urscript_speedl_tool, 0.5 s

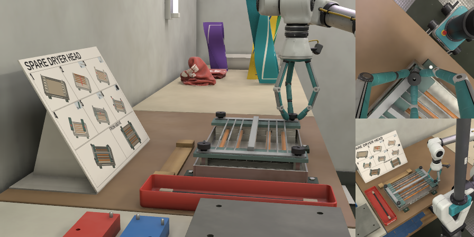R 304 257 1233, 0 100 0, 2 0 -100, 24, tips 0 -18 200, 15 9 200, -18 9 200. Camera 325, 0 21 98, 100 0 0

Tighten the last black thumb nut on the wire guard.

speedl(in_tool([0.000, 0.000, 0.000, 0.00, 0.00, -2.17]), a=5)
rq_move(208)
set_thumb([0.000, -0.008, 0.001])
set_index([0.007, 0.004, 0.000])
set_middle([-0.008, 0.005, -0.001])
